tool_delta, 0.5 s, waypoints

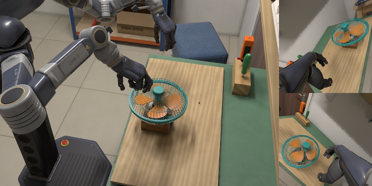R -19 747 808, 1 100 1, 100 0 -5, 58, tips 15 10 124, 24 83 125, 6 83 125, -10 40 65, -22 40 58. L 102 834 1182, 0 100 0, -66 0 75, 48, tips 15 -15 124, 23 -78 126, 6 -78 126, -10 -40 66, -21 -40 59. Base. Camera 1052, 0 69 72, 100 0 0

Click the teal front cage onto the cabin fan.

R497498498501500499499t499500500i500500500m500500500r500500500l501499502 L500500501t500500500i500499500m500500500r500500500l500500500 B500500500
